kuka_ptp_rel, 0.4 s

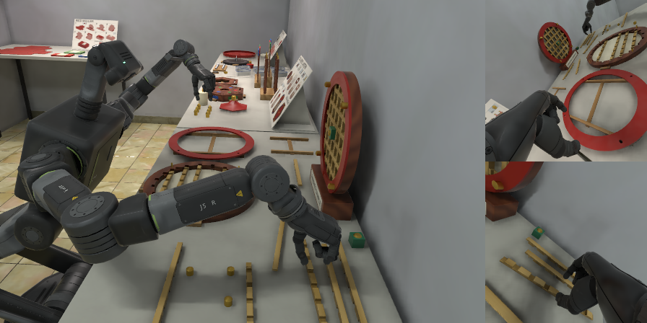R joints 120 50 -82 65 80 -67 13, 740 -384 63, 5 0 -100, 100 5 5, 17, tips 15 25 124, 16 69 125, 6 43 74, -10 40 66, -21 39 60. L joints 142 99 -77 97 120 -94 -30, 402 477 153, 13 -12 -98, -75 64 -17, 41, tips 15 -8 124, 15 -85 126, 6 -44 74, -10 -40 66, -21 -39 60. Torso joints 69. Base. Camera 593 -975 547, -1 91 -42, 100 3 4

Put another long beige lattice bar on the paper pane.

R: PTP_REL {A1 -1.35, A2 0.42, A3 -0.08, A4 0.87, A5 -0.89, A6 1.06, A7 1.13}
R: GRIP(17.0)
